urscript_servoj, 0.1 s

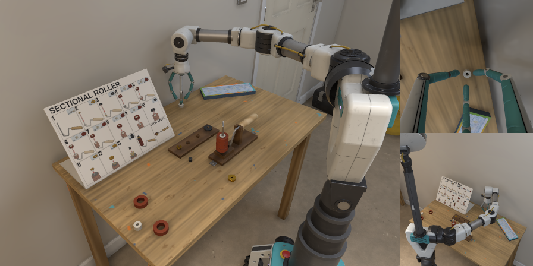R joints 89 51 -85 52 -95 85 -109, 685 -451 830, 5 -2 -100, 34 -94 3, 40, tips 0 -26 199, 23 13 199, -23 13 199. Torso joints 284. Base. Camera 240 731 1555, 23 -77 -59, -96 -29 1
servoj([1.5484, 0.8899, -1.4824, 0.9091, -1.6531, 1.4756, -1.8999])
rq_move(197)
set_thumb([0.000, -0.026, 0.199])
set_index([0.023, 0.013, 0.199])
set_middle([-0.023, 0.013, 0.199])
set_torso([0.284])
set_base([0.000, 0.000, 0.0000])

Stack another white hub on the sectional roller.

servoj([1.5404, 0.8839, -1.4829, 0.8935, -1.6566, 1.4615, -1.9078])
set_base([0.000, 0.000, 0.0001])
